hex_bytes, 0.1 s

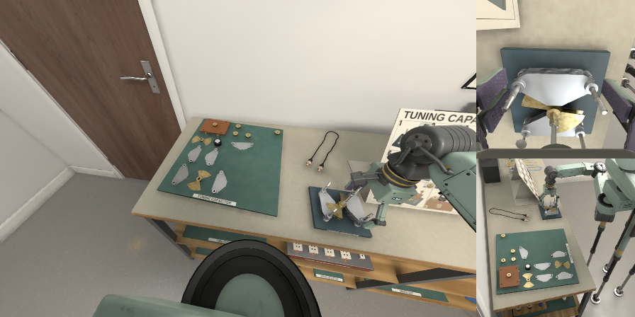R 359 441 213, 0 100 0, -15 0 -99, 108. Base. Camera 495, 0 74 67, 100 0 0

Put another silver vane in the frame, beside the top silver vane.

8008007598008008001A9800800800
